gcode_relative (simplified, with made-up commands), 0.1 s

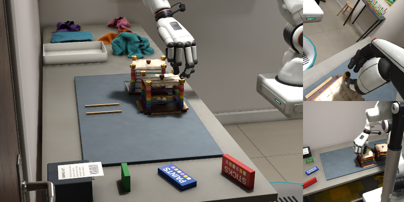R 535 29 163, 1 0 -100, -39 92 0, 29, tips 22 41 177, 34 92 178, 9 92 178, -14 57 94, -30 55 84. Base. Camera 981 1706 711, -18 -92 -36, -98 20 0

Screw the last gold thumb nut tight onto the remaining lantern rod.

G91 G1 X-0.5 Y0.5 Z-0.7 A-0.1 B-0.2 C0.7 S28.9
